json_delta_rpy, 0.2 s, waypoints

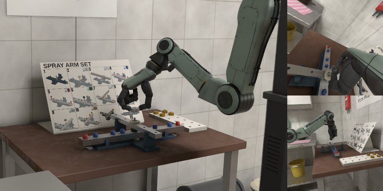R 494 185 120, 0 0 -100, 36 93 0, 15, tips 23 33 128, 23 79 131, 8 54 75, -13 52 68. Base. Camera -860 998 487, 83 -52 -19, -53 -85 3

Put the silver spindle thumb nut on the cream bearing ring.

{"arm": {"position": {"x": 0.5, "y": -0.8, "z": -6.1}, "rotation": {"roll": 0.0, "pitch": 0.1, "yaw": 0.0}, "grip": 0.00, "thumb": {"thumb_x": -0.2, "thumb_y": 8.5, "thumb_z": -3.2}, "index": {"index_x": 1.5, "index_y": -10.3, "index_z": -4.0}, "middle": {"middle_x": 0.0, "middle_y": -0.6, "middle_z": 0.6}, "ring": {"ring_x": 0.0, "ring_y": -0.6, "ring_z": 0.3}}, "base": {"forward": 0.3, "left": 0.0, "turn_left": 0.0}}
